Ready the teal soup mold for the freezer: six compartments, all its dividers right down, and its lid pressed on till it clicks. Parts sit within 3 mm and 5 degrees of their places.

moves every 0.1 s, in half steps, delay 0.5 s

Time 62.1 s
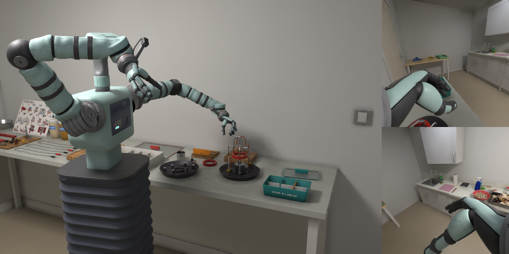C514 R474536505574567491478512403081t513490603i518589604m503590605e373507519 L548622695474571434414514549023t513478604i518443605m503443605e475563733

L471518558501470502500
L466520567501466502500
L461518572501464502500
L459520571501464502500
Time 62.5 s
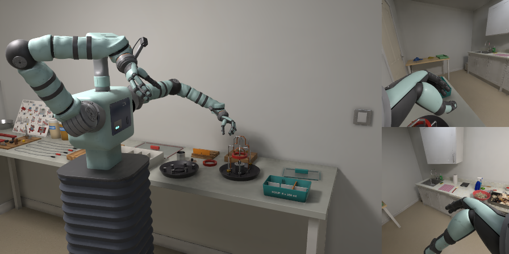C514 R473535506574567491478512403081t513490603i518589604m503590605e373507519 L546622697476571434413515547023t513478604i518443605m503443605e474563734

L461520572501464502500
L463520571503464503500
L464520569503464503500
L464520567501462502500
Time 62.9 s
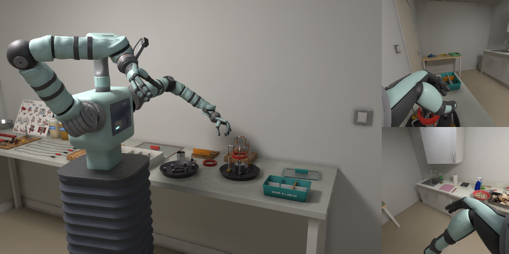C514 R474535505574567491478512403081t513490603i518589604m503590605e373507519 L541626709489571430405513527023t513478604i518443605m503443605e465558739

L464520569501462502500
L464522569503464505500
L464520569503464503500
L464520569503464503500
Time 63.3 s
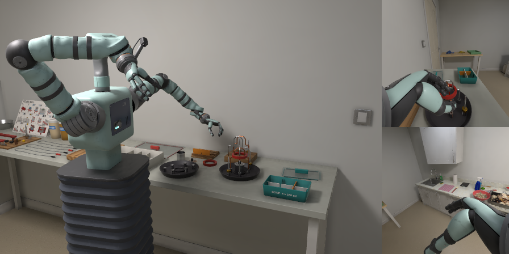C514 R473535506574567491478512403081t513490603i518589604m503590605e373507519 L533632726507572431401510500023t513478604i518443605m503443605e457555742

L464520567501464502500
L464520567501462502500
L464520567503462503500
L466520567503462503500
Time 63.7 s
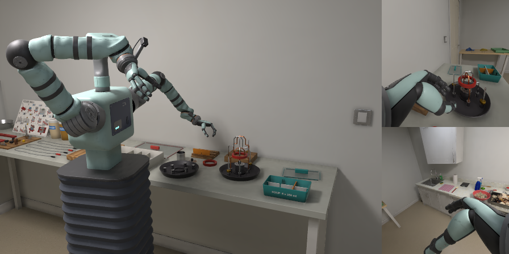C514 R473535505574567491478512403081t513490603i518589604m503590605e373507519 L526637742524573436404508472023t513478604i518443605m503443605e452552743

L466524567503464503500
L465532571501466502500
L464542573501470502500
L467550565501480502500
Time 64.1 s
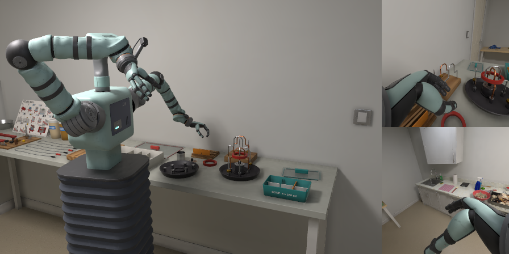C514 R473535506574567491478512403081t513490603i518589604m503590605e373507519 L519642758540574446416507447023t513478604i518443605m503443605e450553744

L474552553502488501500
L483544537
L490530522
L495514509
